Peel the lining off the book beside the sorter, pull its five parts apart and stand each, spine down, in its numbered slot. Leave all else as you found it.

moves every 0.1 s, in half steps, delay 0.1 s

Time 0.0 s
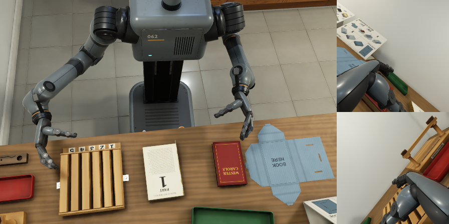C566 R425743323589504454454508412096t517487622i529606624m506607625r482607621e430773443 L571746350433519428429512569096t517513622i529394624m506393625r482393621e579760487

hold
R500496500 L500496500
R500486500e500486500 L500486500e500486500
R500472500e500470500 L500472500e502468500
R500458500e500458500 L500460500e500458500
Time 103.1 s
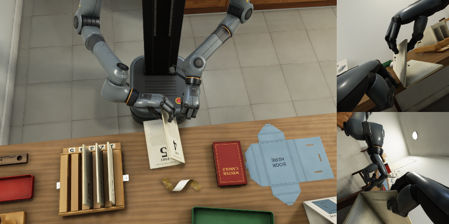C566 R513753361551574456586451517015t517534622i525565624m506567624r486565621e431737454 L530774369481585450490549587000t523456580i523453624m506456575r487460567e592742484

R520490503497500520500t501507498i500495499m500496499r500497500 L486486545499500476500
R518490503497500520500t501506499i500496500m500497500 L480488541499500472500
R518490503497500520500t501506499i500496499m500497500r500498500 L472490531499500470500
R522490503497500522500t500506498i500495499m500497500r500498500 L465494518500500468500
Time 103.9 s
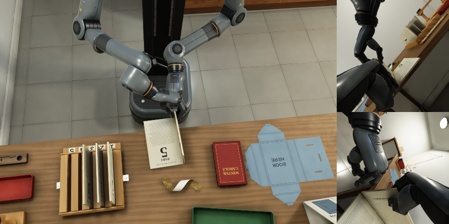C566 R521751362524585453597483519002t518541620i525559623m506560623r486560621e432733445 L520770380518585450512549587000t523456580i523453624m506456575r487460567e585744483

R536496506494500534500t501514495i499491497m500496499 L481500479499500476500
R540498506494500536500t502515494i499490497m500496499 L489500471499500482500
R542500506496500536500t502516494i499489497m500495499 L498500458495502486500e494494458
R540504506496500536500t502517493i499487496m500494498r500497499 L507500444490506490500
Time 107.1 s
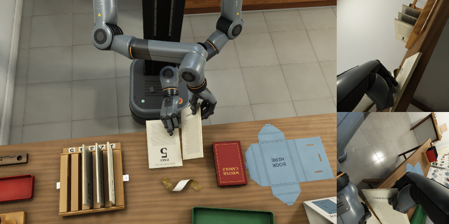C566 R539744362474587458591536518000t517542621i525558624m506558625r486559621e458714419 L520775354532569436527559576000t523456580i524447626m506456575r487460567e578741460

Li498523490
Li498524489
hold
R498502496 Li498525488
R492488498498500496500 L502522506i498526487
R482466501495498488500 L500498506
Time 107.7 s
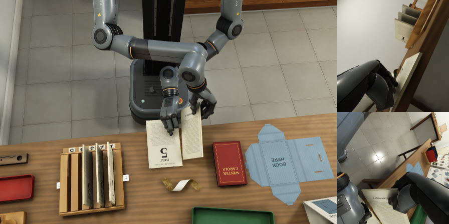C566 R539744362474587458591536518000t517542621i525558624m506558625r486559621e458714419 L520775354532569436527559576000t523456580i524448625m506456575r487460567e578741460

R470442505489494479500 L497482514510500500500i498527486
R458424508485492473500 L499478530510498506500i498521488e509504520
R447414509483492471500 L500476546508498510500i499514491
R442418507483492469500 L501482558509496514500i500499501
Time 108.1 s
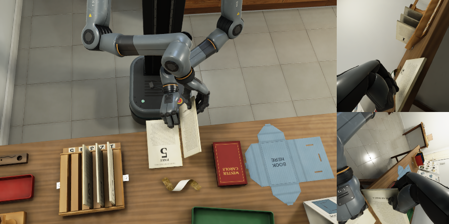C566 R532730362490586450596522519000t517542621i525558624m506558625r486559621e448717421 L519771358530574440524555580000t523458581i523463619m506456575r487460567e579742463

R436432499485492471500 L501488560511496517500t501498499i500494503
R429444487487492475500 L501490558509496516500
R419460470491494482500t504528484r500495498 L505494556509496516500i500496502
R410478456495498488500e457502524 L507494552509498518500i500497501
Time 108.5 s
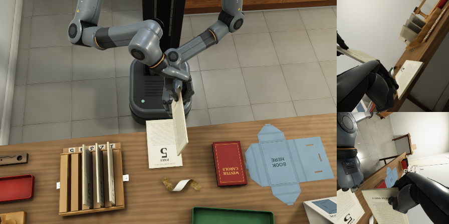C566 R519716361511580441597504524000t518543621i525559624m506558624r486558621e434720428 L519768371522581446516552584000t523457581i523455623m506456575r487460567e582744473

R404490447496500492500e463498518 L518496541507498524500
R401494443496498496500e463490512 L531498528505498530500
R401494441496498496500 L539502516502500534500
R403494441498500496500 L542502510500500536500e548484538
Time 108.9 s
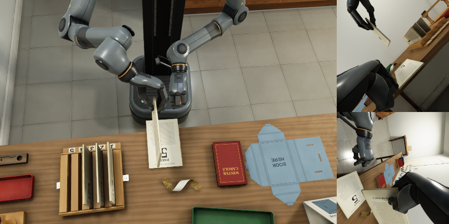C566 R498713349517578439597499525000t518542621i525559624m506558624r487557621e425719432 L524768379506586450505550587000t523457581i523454624m506456575r487460567e587744484

R401494441498500496500 L532502508499500528500
R401494441496500496500 L516502505499500514500
R401494441496500494500
R399494443496498494500
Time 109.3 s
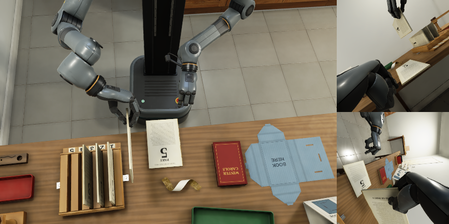C566 R477712337520576438597496526000t518542621i525559624m506558624r487557621e419715431 L529768380492586450497550586000t523457581i523454624m506456575r487460567e594741490

R399494443496498496500
R401494445496500496500t505528484r500496499
R400498453
R394504463
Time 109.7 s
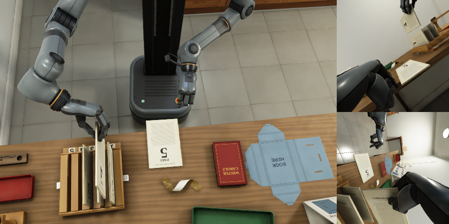C566 R456711325524574437596492527000t518542621i525559624m506558624r487557621e417708428 L528768380492586450497550586000t523457581i523454624m506456575r487460567e594741490

R397516471498500500500
R415536480
R443562487
R474590497494502500500
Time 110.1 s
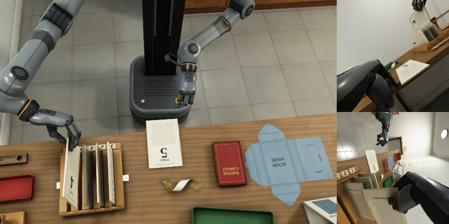C566 R436717319525573436596492527000t518543621i525559624m506558624r487557621e416700424 L528768380492586450497550586000t523457581i523454624m506456575r487460567e594741490

R494600504490502500500 L502500500
R498586506486500499500
R500556506488500499500
R500524504
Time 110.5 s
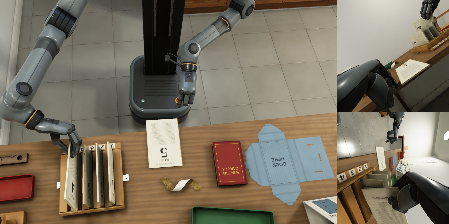C566 R434736319525568431596493528000t518543621i525559624m506558624r487557621e417707427 L529768380492586450497550586000t523457581i523454624m506456575r487460567e594741490

R502502502
hold
hold
R500500502506498504500
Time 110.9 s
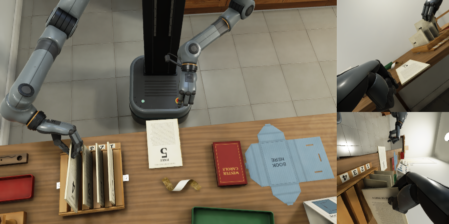C566 R434737319525567430596493528000t518543621i525559624m506558624r487557621e417709429 L529768380492586450497550586000t523457581i523454624m506456575r487460567e594741490

R500498504518498509500
R498498504520498509500
R500504504
R500510502504500502500
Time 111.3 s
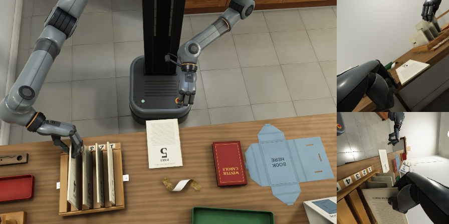C566 R434738320522575438596495528000t518543621i525559624m506558624r487557621e418706426 L529768380492586450497550586000t523457581i523454624m506456575r487460567e594741490

R500510504
R498508502
R498512504
R500510504
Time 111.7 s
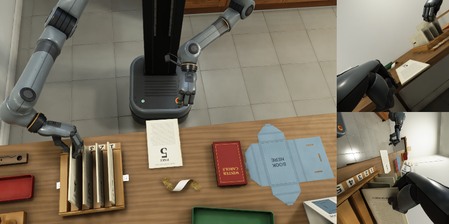C566 R434740321522576439596495528000t518542621i525559624m506558624r487557621e418706426 L528768380492586450497550586000t523457581i523454624m506456575r487460567e594741490

R500510502500500498500
R500510500
R500510502
R500510502500500500500
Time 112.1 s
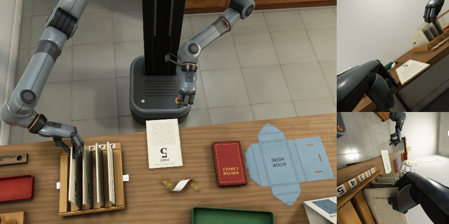C566 R434743321522576439596494528000t518542621i525559624m506558624r487557621e418707426 L529768380492586450497550586000t523457581i523454624m506456575r487460567e594741490

R500510502502500498500
R500510498
R498510496504500500500t503528484i498478489m500489494r500497499
R498510494504500500500
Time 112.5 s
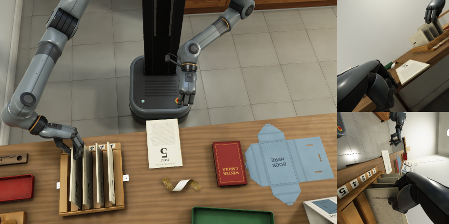C566 R434745321523577440596493528000t518542621i525559624m506558624r487557621e419706425 L529768380492586450497550586000t523457581i523454624m506456575r487460567e594741490

R500508494504500498500
R500508496504500498500
R498508496506500500500
R498510496506500500500
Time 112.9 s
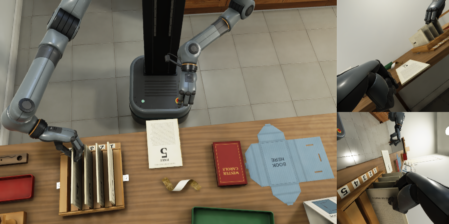C566 R433748320524579443596491528000t518542621i525558624m506558624r487557621e421703422 L529768380492586450497550586000t523457581i523454624m506456575r487460567e594741490

R500508496504500500500
R500510498
R500510500
R500508500500500500500
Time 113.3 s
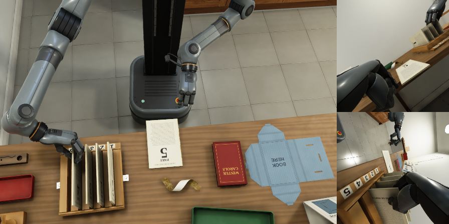C566 R433750319524581446596491528000t518542621i525559624m506558624r487557621e424700419 L529768380492586450497550586000t523457581i523454624m506456575r487460567e594741490

R498508500
hold
R500500500
hold
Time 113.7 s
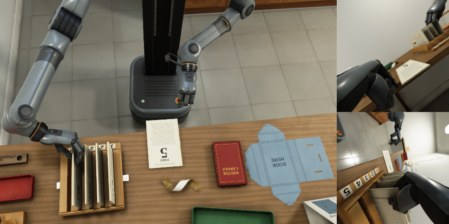C566 R433750319524581446596491528000t517542621i525558624m506558624r487557621e425699418 L529768380492586450497550586000t523457581i523454624m506456575r487460567e594741490

hold
hold
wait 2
Rt502515493i499488495m500494497r500499500
R498502500t499500500i500499500m500499500r500499500
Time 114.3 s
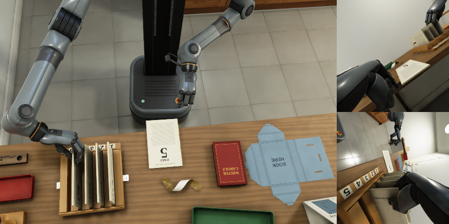C566 R433750319524581446596491528000t518542621i525558624m506558624r487557621e424699418 L529768380492586450497550586000t523457581i523454624m506456575r487460567e594741490

Rt500499500i500501500m500501500r500501500
Rt500499500i500502500m500502500r500502500
Rt500499500i500502500m500502500r500503500
Rt500498500i500502500m500503500r500503500
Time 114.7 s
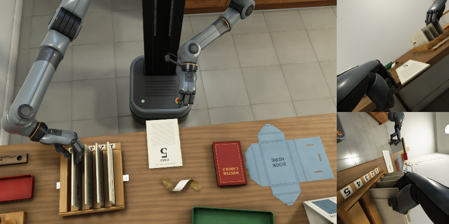C566 R433750319524581446596491528004t517540622i525561624m506559625r486558622e424699418 L529768380492586450497550586000t523457581i523454624m506456575r487460567e594741490

Rt500497500i500503500m500503500r500503500
Ri500502500
R500498500t500495501i500501500r500503500
Rt500495501i500499500
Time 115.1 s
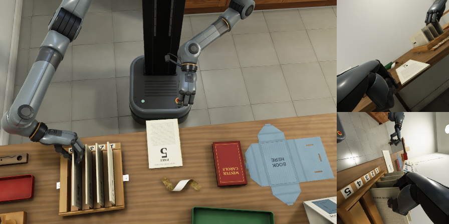C566 R433750319524581446596491528009t517537621i525564624m506563625r486562622e424699418 L529768380492586450497550586000t523457581i523454624m506456575r487460567e594741490

Rt500495502r500502499
Rt500496501
R498496500
R498490500
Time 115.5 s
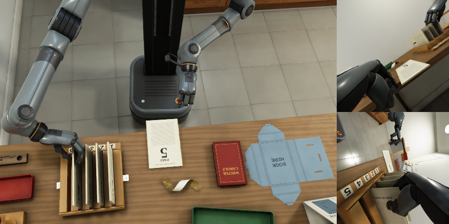C566 R433750319524581446596491528015t517532623i525563624m506563625r486564621e424699418 L529768380492586450497550586000t523457581i523454624m506456575r487460567e594741490

R498474500t500494500i501506500m500506500r500505500
R498452502t500490500i501510500m500510500r499509500
R511442511
R537448530502502498500t500494500
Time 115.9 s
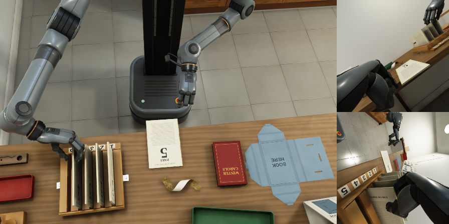C566 R433745319523581446596491528025t517526623i525568624m506568625r486568621e422699419 L529768380492586450497550586000t523457581i523454624m506456575r487460567e594741490

R562464547504502496500
R581478560504502492500
R591492567504504490500
R593502569504504490500
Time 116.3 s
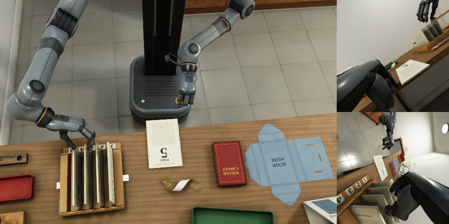C566 R444736328524581447596488526036t517521623i526573624m506573625r485573621e417711430 L528768380492586450497550586000t523457581i523454624m506456575r487460567e594741490

R593510571506504490500
R591516571507506488500
R591518569507506488500
R591520569509506488500
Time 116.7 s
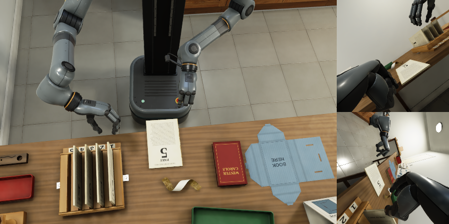C566 R464738343527582450596480520036t517521623i526573624m506573625r485573621e418724443 L529768380492586450497550586000t523457581i523454624m506456575r487460567e594741490

R589518566509506488500
R585520566507506488500
R569526557507504484500
R542534540507502476500
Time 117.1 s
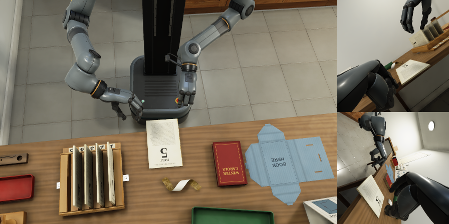C566 R483742358531582453595472514036t517521623i526573624m506573625r485573621e422733455 L529768380492586450497550586000t523457581i523454624m506456575r487460567e594741490

R515544523505500470500
R498552510506500466500
R490554506506500464500
R490556504506500464500
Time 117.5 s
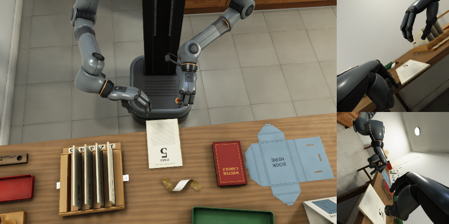C566 R488750364547576456587453511036t517521623i526573624m506573625r485573621e426739464 L529768380492586450497550586000t523457581i523454624m506456575r487460567e594741490

R492550504504500466500
R492540504503500472500
R494528504503500480500
R498514502
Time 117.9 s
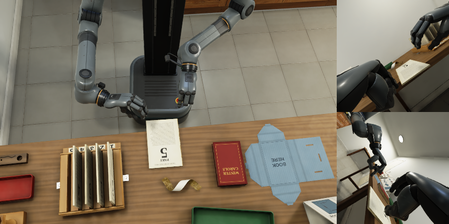C566 R487760365565564458573432509036t517521623i526573624m506573625r485573621e432741467 L529768380492586450497550586000t523457581i523454624m506456575r487460567e594741490

hold
hold
hold
hold
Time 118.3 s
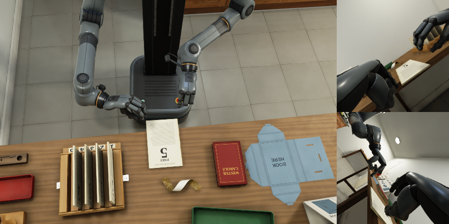C566 R487762365567561459570429509036t517521623i526573624m506573625r485573621e433742467 L529768380492586450497550586000t523457581i523454624m506456575r487460567e594741490

R498508498500500492500
R498518498501502482500
R496530498503502474500
R494536496504504468500
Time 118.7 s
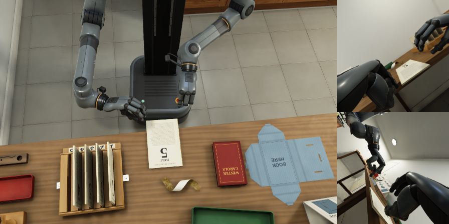C566 R487764365572556458564423508036t517521623i526573624m506573625r485573621e435742466 L529768380492586450497550586000t523457581i523454624m506456575r487460567e594741490

R496536496504504466500
R498536496504502466500
R504534496504502468500e514492463
R514530495503504470500e508488458
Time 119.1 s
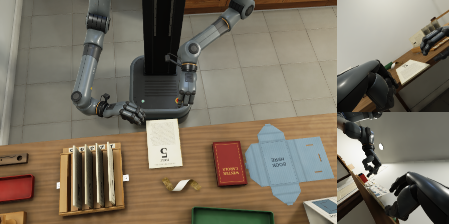C566 R487771364583537458543410505036t517521623i526573624m506573625r485573621e440742461 L529768380492586450497550586000t523457581i523454624m506456575r487460567e594741490

R532524494503502474500e518488457
R548516492503500478500
R552512493503500482500
R542510494501500488500t500503500i500498500m500497500r500498500
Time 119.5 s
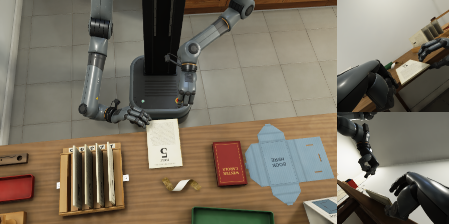C566 R494775362588522458525403502036t517521623i526573624m506573625r485573621e445740452 L528768380492586450497550586000t523457581i523454624m506456575r487460567e594741490

R522506495500500494500t500505500i500496500m500495500r500496500
R504504496i500496500m500495500r500496500
Rt500504500i500496500m500495500r500496500
R498502500t500503500i500496500m500495500r500496500
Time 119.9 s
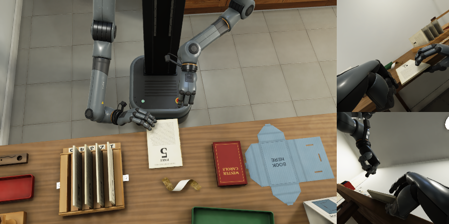C566 R499776362589518458521402502027t517525623i526569624m506568625r485569621e448738447 L529768380492586450497550586000t523457581i523454624m506456575r487460567e594741490

R500504500t500503500i500496500m500495500r500496500
Rt500503500i500496500m500495500r500496500
R500502500t500503500i500496500m500495500r500496500
R500502500t500503500i500496500m500495500r500496500
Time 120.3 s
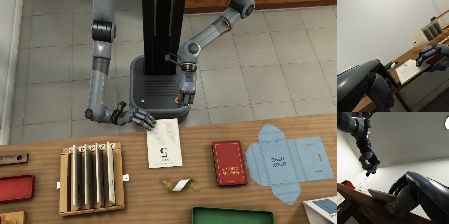C566 R499777362589518458521402502019t517528623i525564625m506562625r486565621e448737446 L529768380492586450497550586000t523457581i523454624m506456575r487460567e594741490

Rt500503500i500496500m500495500r500496500
R500498500t500504500i500495500m500495500r500496500
Ri500495500m500495500r500496500
R500496500t500504500i500495500m500495500r500496500
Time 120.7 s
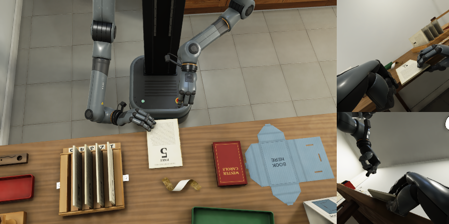C566 R498777361589518458521402502009t517532623i525559625m506556625r486560621e448737446 L529768380492586450497550586000t523457581i523454624m506456575r487460567e594741490

R498484500500500508500t500504500i500495500m500496500r500496500
R498472500499500518500t499502500i500495500r500495500e477524557
R500456502497500528500t500506499i500497499m500498499r501494500e465522566
R502444504496500534500t502520493i499490496m500494497r501493500
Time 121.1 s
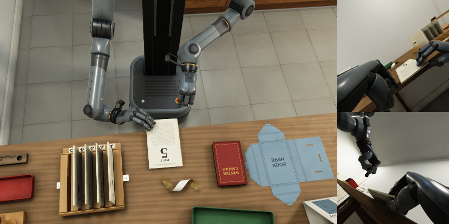C566 R498773361587526458530405502004t517533624i524554625m506553625r487555621e446740452 L529768380492586450497550586000t523457581i523454624m506456575r487460567e594741490

R502440502496500536500t504532485i499484492m500490494
R502442500496500536500t505535482i499482490m500489493
R500446500496500536500t505535482i498480490m500487493r500494497
R498450500496500536500t505534483r501493497
